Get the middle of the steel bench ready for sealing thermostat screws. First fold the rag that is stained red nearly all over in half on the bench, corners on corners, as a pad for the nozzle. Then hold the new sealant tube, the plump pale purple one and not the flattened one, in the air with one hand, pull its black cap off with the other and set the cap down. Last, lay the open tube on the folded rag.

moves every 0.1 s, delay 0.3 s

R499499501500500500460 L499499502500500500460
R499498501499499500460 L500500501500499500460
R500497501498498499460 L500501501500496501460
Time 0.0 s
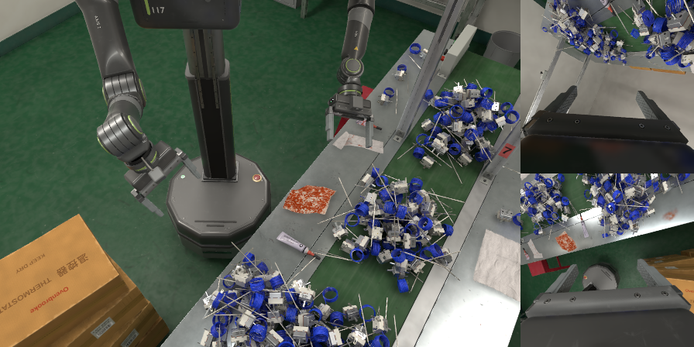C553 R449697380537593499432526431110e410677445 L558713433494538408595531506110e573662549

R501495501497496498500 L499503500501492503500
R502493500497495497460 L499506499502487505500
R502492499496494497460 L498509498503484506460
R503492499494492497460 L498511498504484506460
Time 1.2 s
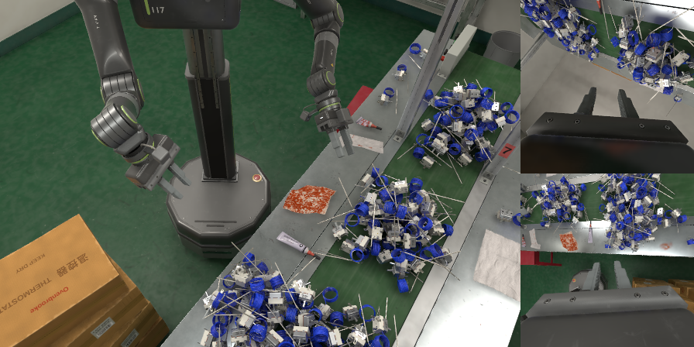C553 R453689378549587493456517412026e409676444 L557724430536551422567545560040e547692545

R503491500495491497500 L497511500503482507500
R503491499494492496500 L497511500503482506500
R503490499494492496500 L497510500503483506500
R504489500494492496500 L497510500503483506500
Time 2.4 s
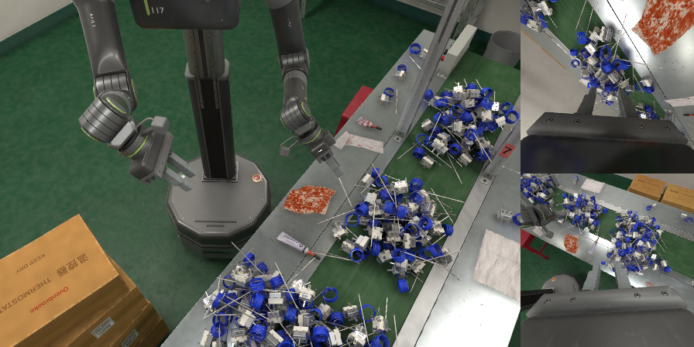C553 R459677375564576492493495400026e406673440 L554739428562574474489541590040e523709515

R504490500494491497500 L495510500503482506500
R503490500494492496500 L494510500503482506500
R503490500494492496500 L494510500503483506500
R502490500494492496500 L493510500503483506500
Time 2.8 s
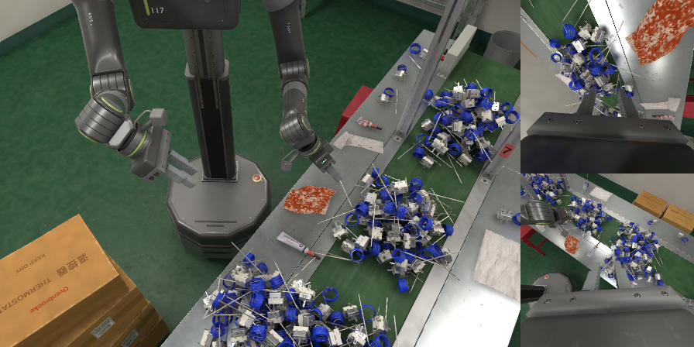C553 R462673375569572494506486401026e406670438 L552745428558581494461534585040e523709504

R503490500494492496500 L493510500503482507500
R503490501494492497500 L493509499503482507500
R503490501494492497500 L493509499503483506500
R503490501495492496500 L492510500503483506500
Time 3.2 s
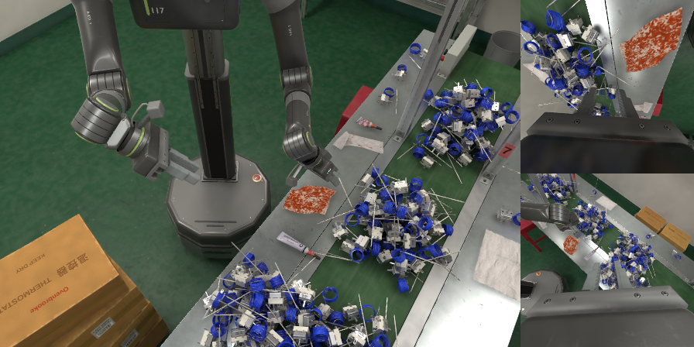C553 R463669374573568497517477404026e405668437 L549750427549586513436526573040e525707493

R503490501495492496500 L492509500503483507500
R503490500494492497500 L492509498503483507500
R503491500494493497500 L492509498503483506500
R502493501496494497500 L493508499503483506500
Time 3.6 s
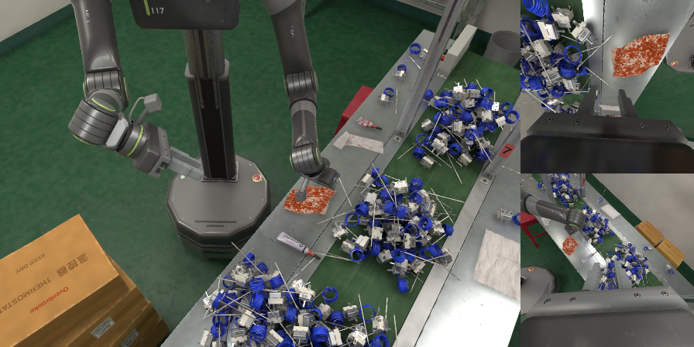C553 R465665373577564501527468409026e404665435 L546754426535589529417515554040e528704484

R501494501497495498500 L494507499502485505500
R500495501497496498500 L494505499501489504500
R499496502 L496502501501494502500
hold
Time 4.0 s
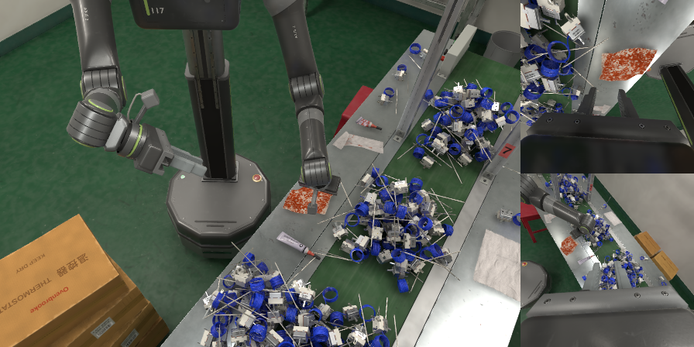C553 R467662373579561504535461415026e404663433 L544759425519590540405505532040e531701477

hold
L499499501
hold
hold
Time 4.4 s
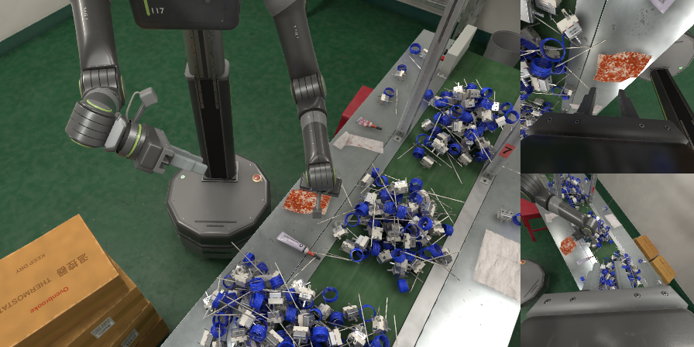C553 R467661373580560504536459416026e404662433 L543759425515590542404503527040e531700475

hold
R498499503 L498498502
hold
R498499503
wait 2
